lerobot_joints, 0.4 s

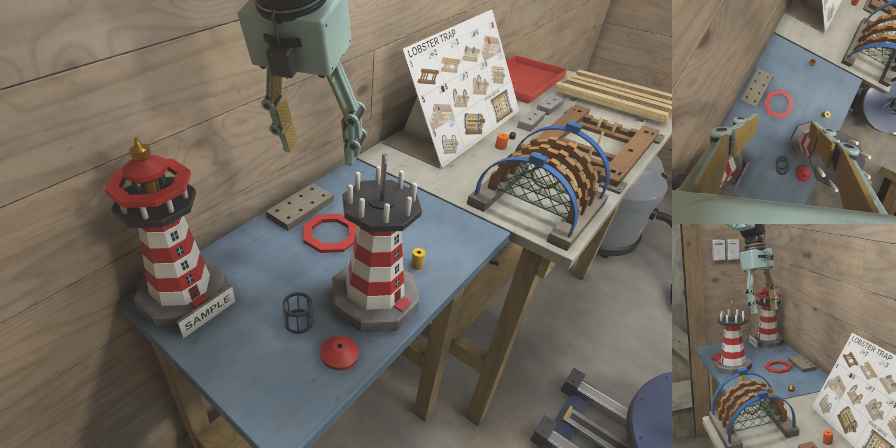R joints -39 60 51 -13 76 -66, 856 573 265, 6 -24 -97, -95 -33 2, 100. Torso joints 179. Camera 375 1061 664, 52 -57 -64, -74 -67 0
{"j1.pos": -39.1, "j2.pos": 59.5, "j3.pos": 51.4, "j4.pos": -13.4, "j5.pos": 75.5, "j6.pos": -66.0, "grip.pos": 57, "t1.pos": 179.3}

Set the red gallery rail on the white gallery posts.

{"j1.pos": -34.6, "j2.pos": 59.7, "j3.pos": 61.7, "j4.pos": -7.7, "j5.pos": 59.2, "j6.pos": -84.3, "grip.pos": 74, "t1.pos": 179.2}
